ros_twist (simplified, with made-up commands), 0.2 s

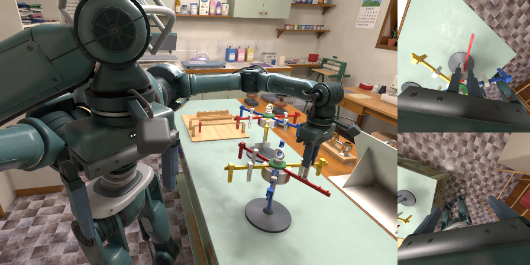R 331 -344 1290, -1 0 -100, -35 -94 0, 110. L 568 157 1127, 0 0 -100, -50 -87 0, 16. Base. Camera 503 -538 1511, -35 83 -44, 92 40 3

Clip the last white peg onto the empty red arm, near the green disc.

right_twist: {linear: {x: 0.000, y: 0.000, z: 0.000}, angular: {x: 0.00, y: 0.00, z: 0.00}}
right_gripper: {position: 0.110}
left_twist: {linear: {x: -0.009, y: -0.013, z: -0.109}, angular: {x: 0.00, y: 0.00, z: 0.00}}
left_gripper: {position: 0.000}
cmd_vel: {linear: {x: 0.000, y: 0.000}, angular: {z: 0.00}}
